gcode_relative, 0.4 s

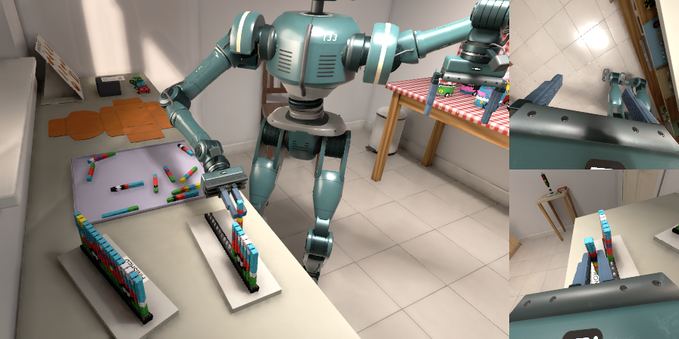R 568 -52 116, 66 67 -34, 71 -70 0, 13. L 348 391 361, 0 0 -100, 0 -100 0, 110. Base. Camera 1187 164 628, -82 -24 -51, -31 95 4

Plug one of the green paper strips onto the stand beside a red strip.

T1 G91 G1 X32.7 Y-3.0 Z-3.0 A0.5 B-1.2 C0.0 S8.4
